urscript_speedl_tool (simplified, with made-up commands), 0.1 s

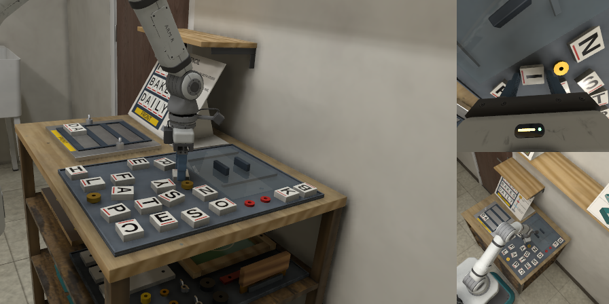R -86 406 934, 0 100 0, 18 0 -98, 56. Base. Camera 434, 3 35 94, 100 -9 0

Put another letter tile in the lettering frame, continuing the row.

speedl(in_tool([0.000, 0.000, 0.000, 0.00, 0.00, 0.00]), a=5)
rq_move(165)
set_base([0.000, 0.000, 0.00])
